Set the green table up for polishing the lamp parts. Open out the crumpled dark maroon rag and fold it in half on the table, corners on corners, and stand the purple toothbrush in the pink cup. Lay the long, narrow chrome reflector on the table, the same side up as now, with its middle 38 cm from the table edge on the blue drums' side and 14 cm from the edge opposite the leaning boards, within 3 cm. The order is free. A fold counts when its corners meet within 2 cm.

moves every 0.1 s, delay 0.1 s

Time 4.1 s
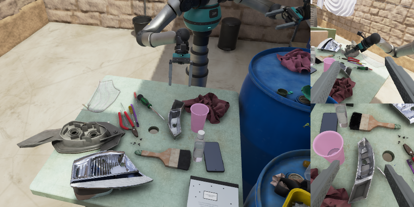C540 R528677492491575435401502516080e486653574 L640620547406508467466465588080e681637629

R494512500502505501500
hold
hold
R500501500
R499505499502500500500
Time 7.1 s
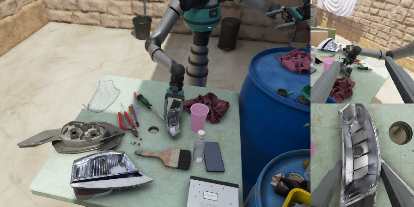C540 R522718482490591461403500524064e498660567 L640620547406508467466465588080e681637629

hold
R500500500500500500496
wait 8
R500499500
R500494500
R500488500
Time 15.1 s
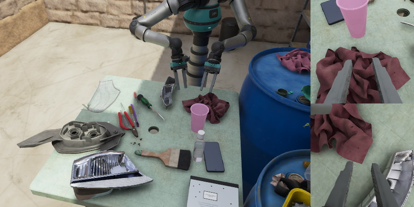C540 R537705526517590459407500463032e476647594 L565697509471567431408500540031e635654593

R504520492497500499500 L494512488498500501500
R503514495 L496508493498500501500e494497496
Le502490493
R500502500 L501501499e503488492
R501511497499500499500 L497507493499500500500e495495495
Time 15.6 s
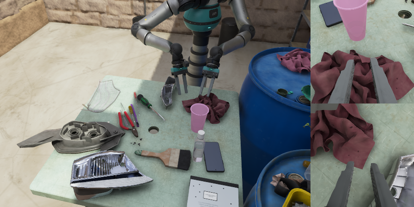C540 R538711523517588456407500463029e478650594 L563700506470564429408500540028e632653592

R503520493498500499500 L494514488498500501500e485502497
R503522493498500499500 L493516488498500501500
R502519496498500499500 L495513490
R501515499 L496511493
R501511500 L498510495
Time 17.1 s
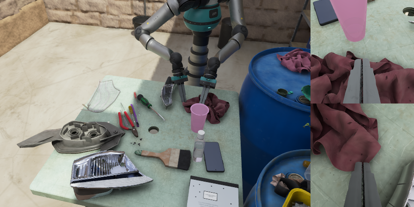C540 R540723520520586453407500462002e482657596 L559711498469562428408500540001e621653589

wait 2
R497501502501500501500 L501496500499500500500
R497495502500499501500e494492497 L502490500
R497483500499497500500e489484496 L505481500499500500500
R498470499498495499500 L507472501498500500500
R498462499497494498500 L509465502498500501500
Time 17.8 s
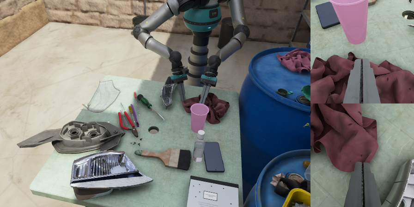C540 R539719521520586453408500461002e479653595 L560707499469561427408500540001e624652589

R497458498496493498500e487479506 L512461501497499502500
R496454496495492497500e493489515 L516458499497498501500
R494452494494491496500e499500522 L521457496497498501500
R492450492493490495500e504507521 L525456494496497502500
R491449491493490495500e506511516 L528455494496496502500
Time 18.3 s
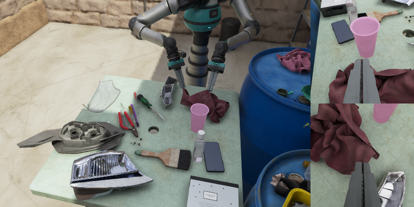C540 R537695519531580450415501448002e474645601 L568685498469556423407500538001e638645588

R491448491492489495500e505508508 L529454493496496501500
R492448491492489495500e504507500 L529454493496496501500
R492449490493489494500e504507492 L529455492496496501500
R493449490493489493500 L528455492496496501500
R494449489493489493500 L524455490496496501500e513476500
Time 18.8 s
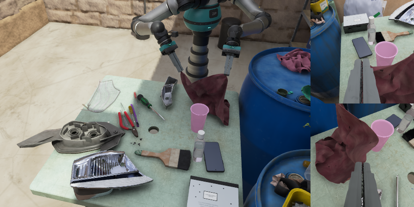C540 R532667514550569447427501432002e477650604 L584660495474549417405500531001e650634589

R494450488494490493500 L521456490496495501500e509476498
R495451486494490493500 L519456489497495501500
R496452486495489492500 L517456488497496501500
R496452486495489492500 L516456488496496501500
R496453486495490492500 L515458488496496501500
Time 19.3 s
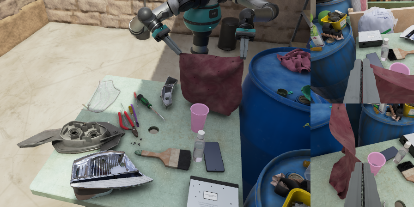C540 R529639507569555452442501418002e475645590 L596635489479543412403500523001e655622589

R497457488495491493500 L513461489497496501500
R497463489496492494500 L512466491497496500500
R498474492497495496500 L509476494498497500500
R499485496498497498500 L506486496e500490499
R499493498 L503494498499499500500e500495500
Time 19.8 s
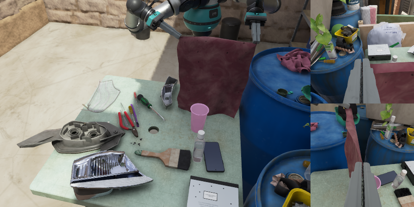C540 R527618501582542460456500410002e475636577 L602616483485538409401500516001e654612587

Le500497500
R500500500500500499500
hold
hold
L500500500
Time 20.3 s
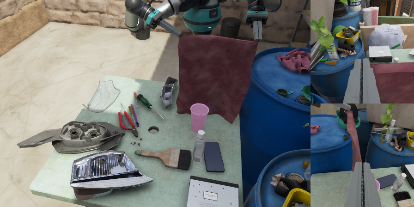C540 R527616501583540461457500410002e475635576 L603614483486537408401500516001e654611587

hold
hold
hold
hold
hold
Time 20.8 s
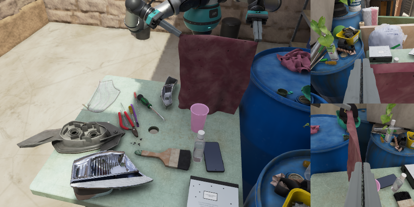C540 R527616501583540461457500410002e475635576 L603614483486537408401500516001e654611587

hold
hold
hold
hold
hold
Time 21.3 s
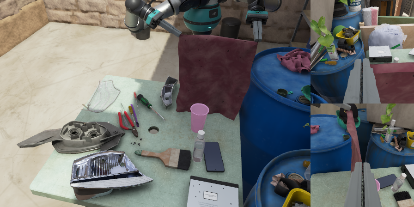C540 R527616501583540461457500410002e475635576 L603614483486537408401500516001e654611587

hold
hold
hold
hold
hold
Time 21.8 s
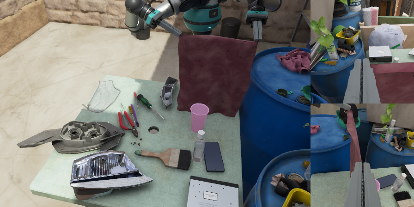C540 R527616501583540461457500410002e475635576 L603614483486537408401500516001e654611587

hold
hold
hold
hold
hold
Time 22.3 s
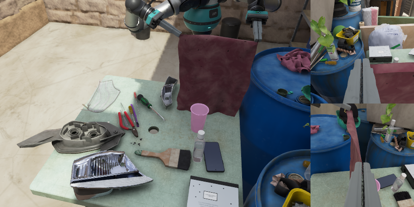C540 R527616501583540461457500410002e475635576 L603614483486537408401500516001e654611587

hold
hold
hold
hold
hold
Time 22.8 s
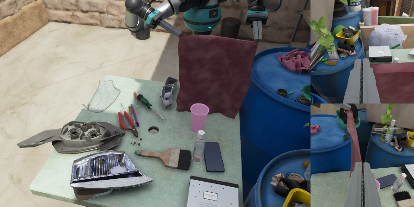C540 R527616501583540461457500410002e475635576 L603614483486537408401500516001e654611587

hold
hold
hold
hold
hold
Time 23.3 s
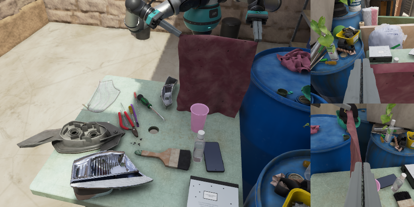C540 R527616501583540461457500410002e475635576 L603614483486537408401500516001e654611587

hold
hold
hold
R500503504500499500500 L501503503502500500500
R501506509500497500500 L501506507504500500500
R504511517500495500500 L503511514507500499500
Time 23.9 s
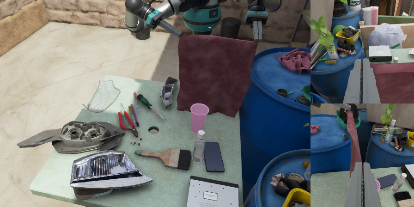C540 R527617501583541461458500409002e475635576 L603615483485538409401500516001e654611587

R506515524500493501500 L504516521510499498500
R507519532500492501500 L506519527512498498500
R507520537500491500500e502518522 L506521530512496499500
R508521541500490500500 L507521531510494499500
R509521543501489500500 L507522532509493499500
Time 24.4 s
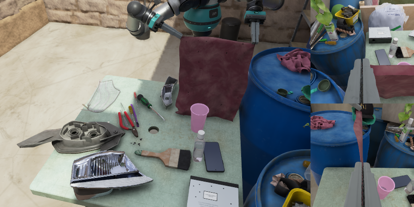C540 R530625516587541472469500405002e476644584 L606623495489554417401500513001e659610591

R510521542501490500500 L507523532509492500500
R509522539500491501500 L507524532508492500500
R507525533500493501500 L507528532507492500500
R505527527501494502500 L508532531506492500500
R504530520501495503500 L507536530505493500500
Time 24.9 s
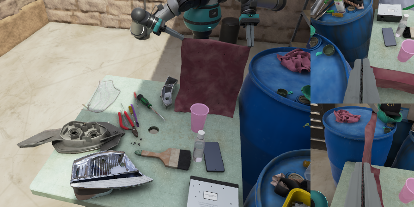C540 R535637537590541486485499401002e481655598 L609637513501566425400499498001e664613595

R503532515500497503500 L507539529505493500500
R503532513500498503500 L507541529505493500500
R502532513501498503500e508507521 L507541530504493500500
R502532513501498503500 L507541530504493500500e508519512
R502531513500498503500 L507541529504493501500
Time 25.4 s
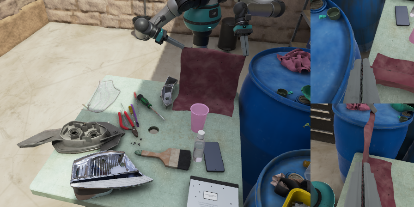C540 R537655546589546492491500400002e486661609 L614658530510572432401500485001e668624600

R502530512500498503500 L507540527504494501500
R502528511500498503500e505500519 L506539525503495500500
R502524509e499493518 L504537519502496500500
R501519507e499495514 L503532512502497500500
R500512504 L502523507
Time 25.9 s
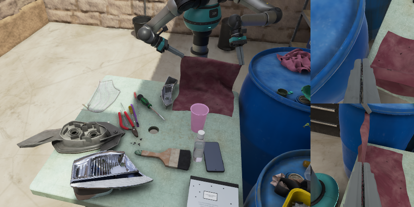C540 R539671553587549495494500400002e490662620 L617679544516576437403500475001e670635607

R500506502500500501500 L501514503
R500503501 L500506500
L500502500
hold
hold
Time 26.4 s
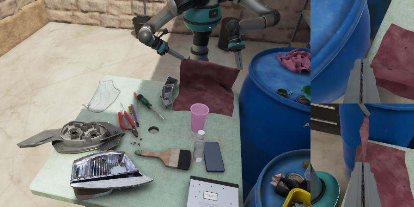C540 R539674554586550495494500400002e491662622 L617687546517577438403500474001e670639609

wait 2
R499500499
R498501496500501502500 L499500496
R498502491499502504500 L498501492
R496504482498503508500 L495502486501500500500
R494507475498504512500 L493503480502500500500
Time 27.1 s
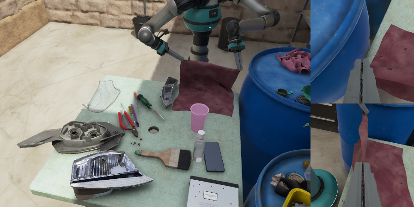C540 R539675551584554493492499400002e490662621 L616687544517577439403500474001e669639608

R492510469497506515500 L491505475502500501500
R491513466496507516500 L490507472502500501500
R491516465496507517500 L490510472502500501500e484498483
R491518466497507517500 L490511472502500501500
R492521467496507517500 L490514473502500501500
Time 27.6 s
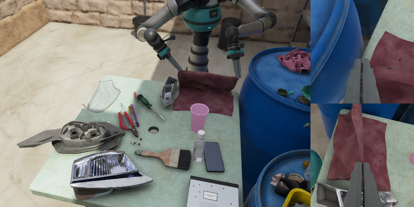C540 R534682533563575481483490402002e484659609 L611691529516580442403500474001e661639599

R492523469496508517500 L491516475503500501500
R492525471496508517500 L491519476
R493528473496507517500 L491521477502500500500
R493531475496507517500 L491523480502500501500
R493532477496507517500 L492523482502500501500
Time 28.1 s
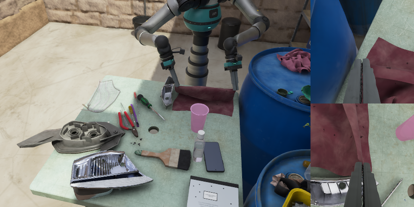C540 R530696517533590470475477406002e482657597 L606701515515583446403500474001e649642592

R494531480497506515500 L493524484502500501500
R495530483497506513500e511509485 L494524486502500500500
R496528487497504510500 L495523489501500500500
R497525490498502506500 L496520492
R497521493 L497516494500500500500
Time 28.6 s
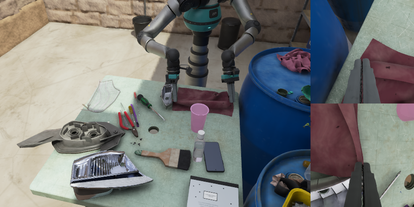C540 R527713508507593463473466410002e486660587 L602714508514585449403500474001e637646589

R498517495 L497513496
R499512497500500500500 L498509497
R500507498 L499506498
R500503499
hold
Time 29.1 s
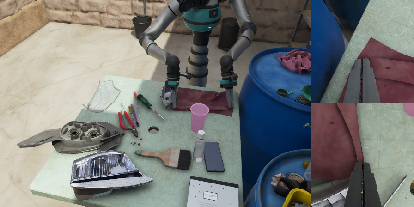C540 R526720506506593463473466410002e489662586 L601720506514585449403500474001e631648588

hold
hold
R500503500 L502501500
R500505500500501500522 L504501499500500500514
hold
R500501500500500500500
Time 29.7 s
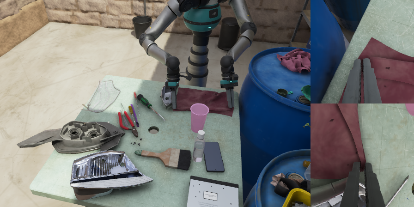C540 R526721506506593463472466410013e489662586 L602720506514585449403500474008e632648588

R500500500
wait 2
L500499500
R500498501 L500497500
R500495501 L500495500
R500491501 L500490501
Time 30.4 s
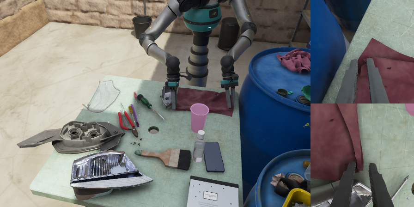C540 R527721506506593463473466410023e489662586 L602720506514585449403500474015e632648588

R500486502500500500509 L500485501500500500514
R501482503 L500481502
R501478504500500500518 L500477504500500500526
R501475504 L499475508
R502474505e496495499 L498474511
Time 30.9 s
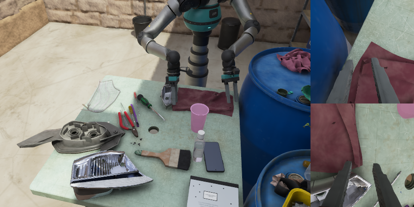C540 R527714507506593463473466410037e486659586 L602712506514585449403500474031e636645588

R502475506e497496499 L497476513
R501477506e496496499 L497478512
R501483504 L498485509
R501490502 L499491505
L499496502
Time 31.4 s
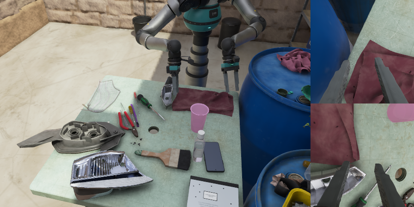C540 R527700510506593463472466410044e484657585 L601698513514585449403500474044e643641588

R500499500
L500500500
hold
L500500501
R505501500500499501500 L502498503
R511501500 L504495506499501500500
R521501499499498502500 L507490511499503500500
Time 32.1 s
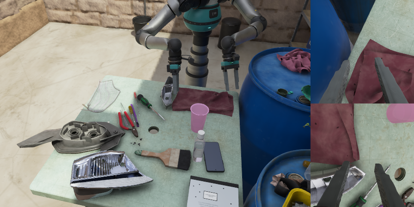C540 R528699510505593463473466410044e484657584 L601697514514585449403500474044e644640588

R530502500499497502500 L510485517499504500500
R537502500499497503500 L514481521498505500500e529489513
R540502500499496503500e524510475 L515479524498506500500
R542503500499496503500e527510475 L515479525498506499500
R542505500500496503500e525505472 L515479525498505499500
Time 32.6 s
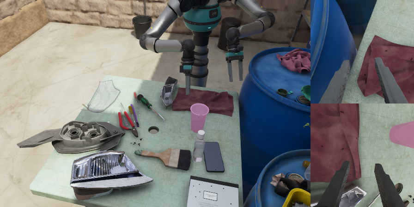C540 R545700510503592462480463409044e492659574 L607688524509583445402500483044e657636595

R539509500500496503500e523500472 L514481523498505500500
R537512500499496503500e523499476 L512483519499504500500
R535515500499496503500e524501480 L508488513499503500500
R533518500500496503500e525501482 L505493508
R531520500500497502500e523500484
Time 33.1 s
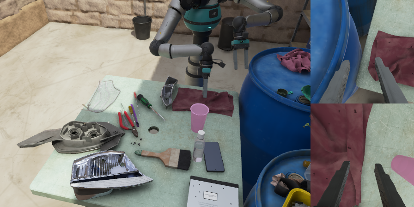C540 R567705509499592460489460409044e506661560 L614678535505581441400500491044e669631604

R527519500499497502500e522502489
R520517500e517502493
R514515500500499500500e511500495 L500500500
R508511500e506499497
R503506500
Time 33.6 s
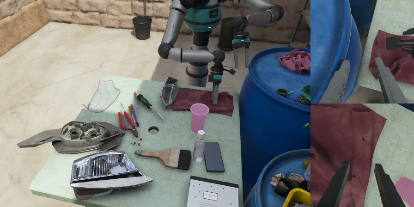C540 R580715509497591459495459409044e516661554 L614678536505581441400500491044e670631605

R501503500
hold
hold
hold
R498500500
R495501500
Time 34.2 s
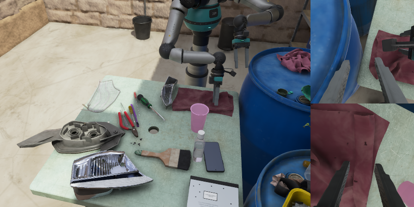C540 R581717509498591459495459409044e517662554 L614678536505581441400500491044e670630605

R492503500
R489504500
R488506500
R489507500
R492507500
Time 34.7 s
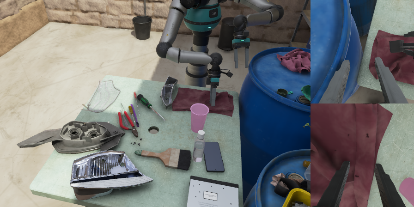C540 R576718509498591460495459409044e513660555 L614678536505581441400500491044e670630605

R496507500
R497506500
R497507499
hold
hold
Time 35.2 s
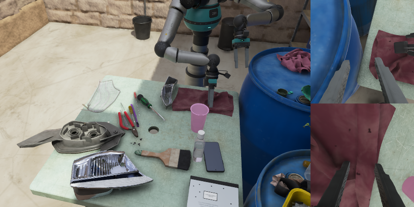C540 R574720509499591460494460409044e511660555 L614678536505581441400500491044e670630605

R497506499
R497502499
R497499499
R499498498
R500499496
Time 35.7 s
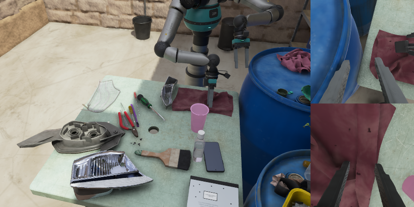C540 R573720508498592460494460409044e511660555 L614678536505581441400500491044e670631605

R500500493
R500500490
R500499488
R499498487
R499497486
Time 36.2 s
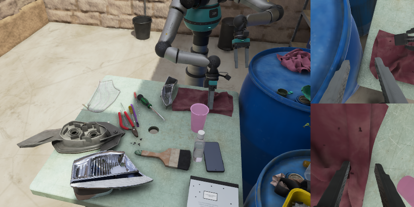C540 R573719504498591460495460409044e512659554 L614678536505581441400500491044e670630605

R499497485
R500496484
R499495484
R499495483
R499496481
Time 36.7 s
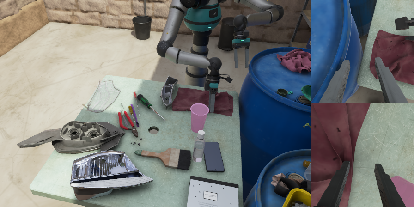C540 R573717495498591460495460409044e514657551 L614678536505581441400500491044e670630605

R500496480
R499495480
R499490482
R499485486
R500479491
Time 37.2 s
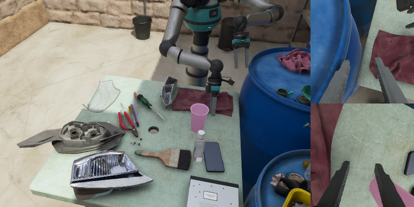C540 R572714486498592460495460409044e517655547 L614678536505581441400500491044e670630605

R500476496
R500480499
R499487500
R499494500
R500498500
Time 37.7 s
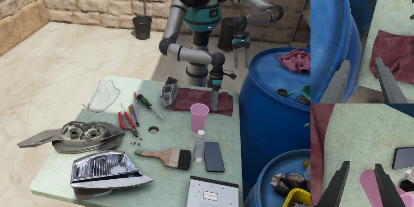C540 R572703483498592460495460409044e517651545 L614678536505581441400500491044e670630605

hold
hold
R501500501500502500495
R502501503501504499490
R504502507502508498500
R505503510503512498496
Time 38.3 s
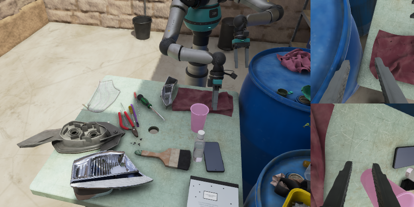C540 R572703484497592460493460409035e517651545 L614678536505581441400500491044e670630605

R508503513504515497500
R508503515504517496495
R509503516505517496500
R509503516505517496495e510502498
R509503515505518496500e507497495
